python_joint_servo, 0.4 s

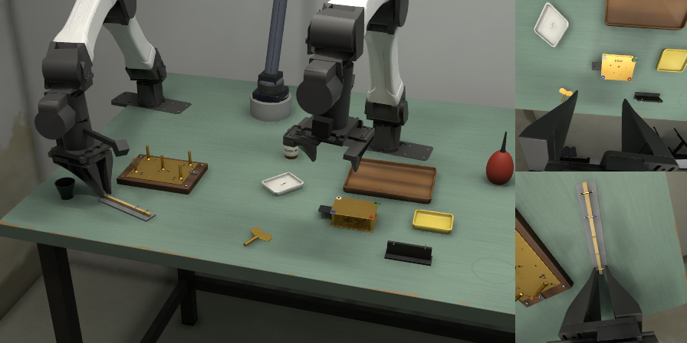R joints 14 39 75 63 85 113, 494 -134 22, 2 9 -100, 99 -15 0, 15. L joints 0 24 73 82 88 -1, 398 297 133, 2 -3 -100, 2 100 -3, 75. Camera 1464 643 742, -79 -37 -49, -41 91 -1
right.servo_j([0.249, 0.685, 1.314, 1.103, 1.491, 1.971])
right.gripper.move(0.015)
left.servo_j([-0.006, 0.414, 1.271, 1.435, 1.536, -0.021])
left.gripper.move(0.075)

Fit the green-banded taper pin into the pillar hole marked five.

right.servo_j([0.249, 0.684, 1.302, 1.118, 1.491, 1.970])
right.gripper.move(0.014)
